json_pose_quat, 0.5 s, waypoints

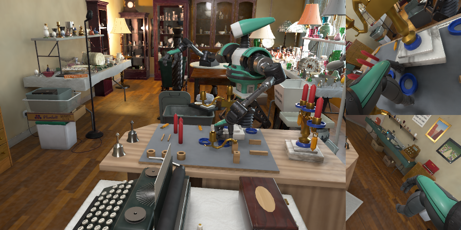R 500 -232 321, 26 5 -96, 95 17 26, 40, tips 15 19 124, 24 74 125, 6 74 126, -10 40 65, -21 39 60. L 343 566 43, 0 0 -100, -30 96 0, 83, tips 15 2 125, 24 -96 126, 6 -96 125, -10 -41 65, -22 -39 59. Base. Camera 836 1779 609, -17 -93 -32, -98 18 0
{"right": {"position": [0.500, -0.232, 0.321], "rotation": [0.082, 0.636, 0.760, 0.104], "gripper": 0.040, "thumb": [0.015, 0.019, 0.124], "index": [0.024, 0.074, 0.125], "middle": [0.006, 0.074, 0.126], "ring": [-0.010, 0.040, 0.065], "little": [-0.021, 0.039, 0.060]}, "left": {"position": [0.343, 0.566, 0.043], "rotation": [0.002, 0.150, -0.989, -0.001], "gripper": 0.083, "thumb": [0.015, 0.002, 0.125], "index": [0.024, -0.096, 0.126], "middle": [0.006, -0.096, 0.125], "ring": [-0.010, -0.041, 0.065], "little": [-0.022, -0.039, 0.059]}, "base": [0.000, 0.000, 0.000]}

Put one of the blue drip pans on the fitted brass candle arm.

{"right": {"index": [0.024, 0.075, 0.125], "middle": [0.006, 0.075, 0.126], "ring": [-0.010, 0.040, 0.066]}, "left": {"position": [0.343, 0.567, 0.026], "rotation": [0.001, 0.150, -0.989, -0.001], "thumb": [0.015, 0.003, 0.125], "index": [0.024, -0.095, 0.126], "middle": [0.006, -0.095, 0.125], "ring": [-0.010, -0.040, 0.065], "little": [-0.021, -0.039, 0.059]}}
